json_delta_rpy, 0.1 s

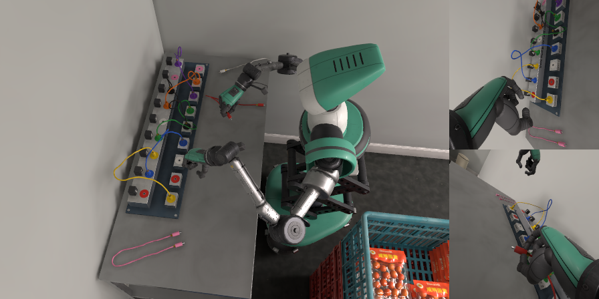R 463 -80 124, 26 23 -94, 60 72 35, 1, tips 18 36 106, 18 58 108, 6 45 63, -10 42 56, -22 41 51. L 552 284 263, 32 33 -89, -72 70 0, 12, tips 17 -28 107, 17 -66 108, 6 -44 74, -10 -40 66, -21 -39 60. Base. Camera 367 874 1412, 6 -51 -86, -100 -8 -2

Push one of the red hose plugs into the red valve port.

{"right": {"position": {"x": 10.5, "y": 16.9, "z": 3.5}, "rotation": {"roll": -1.3, "pitch": -2.8, "yaw": 2.4}, "grip": 0.00}}
